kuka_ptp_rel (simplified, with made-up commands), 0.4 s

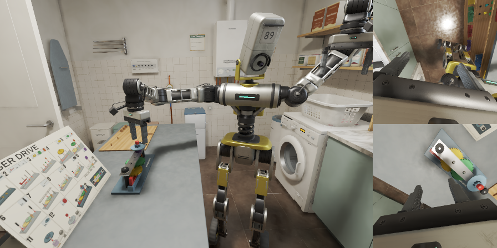R joints 90 49 -71 68 -97 108 33, 528 -370 225, 0 0 -100, -27 -96 0, 60. L joints 24 141 12 103 149 -110 19, 229 332 465, 0 0 -100, 0 -100 0, 110. Torso joints 465. Base. Camera 1071 85 507, -87 -39 -32, -40 92 -3

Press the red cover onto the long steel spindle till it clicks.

END
